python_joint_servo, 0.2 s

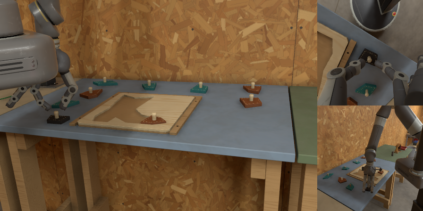R joints -48 36 13 132 -20 17 -88, 241 337 61, -6 2 -100, -91 40 6, 25, tips 0 -26 175, 30 124 157, 0 23 178, -30 124 157. Torso joints 880. Base. Camera 0 -689 366, 49 81 -31, 84 -53 -5
arm.servo_j([-0.830, 0.622, 0.219, 2.296, -0.344, 0.294, -1.528])
arm.gripper.move(0.025)
arm.move_thumb(0.000, -0.026, 0.175)
arm.move_index(0.030, 0.124, 0.157)
arm.move_middle(0.000, 0.023, 0.178)
arm.move_ring(-0.030, 0.124, 0.157)
torso.move(0.880)
base.move(0.000, 0.000, 0.000)

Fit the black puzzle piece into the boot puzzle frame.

arm.servo_j([-0.850, 0.663, 0.196, 2.287, -0.348, 0.254, -1.506])
arm.gripper.move(0.017)
arm.move_thumb(0.000, -0.024, 0.175)
arm.move_index(0.030, 0.123, 0.158)
arm.move_middle(0.000, 0.020, 0.178)
arm.move_ring(-0.030, 0.123, 0.158)
